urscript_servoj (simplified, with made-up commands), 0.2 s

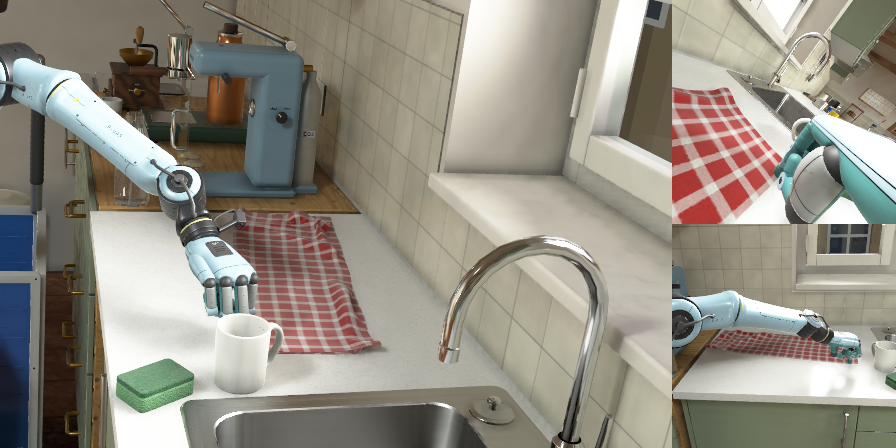R joints -45 24 14 73 -53 25 65, 920 587 15, 29 11 -95, 89 32 31, 0, tips 25 52 96, 21 57 148, 7 52 88, -12 48 79, -26 46 71. Camera 2249 284 711, -89 30 -34, 28 95 11
servoj([-0.7775, 0.4225, 0.2429, 1.2794, -0.9184, 0.4354, 1.1351])
rq_move(255)
set_thumb([0.025, 0.052, 0.096])
set_index([0.021, 0.057, 0.148])
set_middle([0.007, 0.052, 0.088])
set_ring([-0.012, 0.048, 0.079])
set_little([-0.026, 0.046, 0.071])

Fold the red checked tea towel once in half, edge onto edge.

servoj([-0.7768, 0.4252, 0.2426, 1.2769, -0.9185, 0.4350, 1.1340])
set_thumb([0.025, 0.053, 0.096])
set_index([0.020, 0.058, 0.149])
